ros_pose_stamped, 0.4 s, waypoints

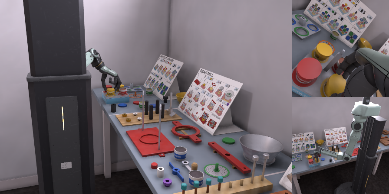R 442 -331 102, 0 0 -100, -3 -100 0, 49, tips 19 22 149, 31 89 150, 8 89 150, -13 51 69. Base. Camera -1373 18 600, 91 -30 -29, -31 -95 2
pose: {position: {x: 0.4422, y: -0.3309, z: 0.1019}, orientation: {x: 1.000, y: -0.014, z: 0.002, w: 0.002}}
gripper: {position: 0.0487}
thumb: {thumb_x: 0.0186, thumb_y: 0.0216, thumb_z: 0.1485}
index: {index_x: 0.0313, index_y: 0.0894, index_z: 0.1498}
middle: {middle_x: 0.0079, middle_y: 0.0894, middle_z: 0.1496}
ring: {ring_x: -0.0135, ring_y: 0.0512, ring_z: 0.0692}
base: {forward: 0.0000, left: 0.0000, turn_left: 0.000}

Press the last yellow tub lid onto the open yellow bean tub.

pose: {position: {x: 0.4415, y: -0.3303, z: 0.0874}, orientation: {x: 1.000, y: -0.014, z: -0.001, w: 0.000}}
gripper: {position: 0.0341}
thumb: {thumb_x: 0.0229, thumb_y: 0.0633, thumb_z: 0.1355}
index: {index_x: 0.0291, index_y: 0.0695, index_z: 0.1449}
middle: {middle_x: 0.0072, middle_y: 0.0685, middle_z: 0.1428}
ring: {ring_x: -0.0135, ring_y: 0.0516, ring_z: 0.0674}
